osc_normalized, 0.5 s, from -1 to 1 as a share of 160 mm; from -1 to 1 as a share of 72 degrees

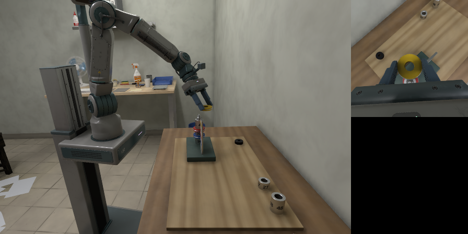R 543 23 1087, 51 -28 -81, -49 -87 0, 51. Camera 624 -803 1328, -24 91 -33, 97 24 -5

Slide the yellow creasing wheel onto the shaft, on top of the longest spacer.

[-0.181, 0.133, -0.113, 0.000, 0.000, 0.000, 0.25]
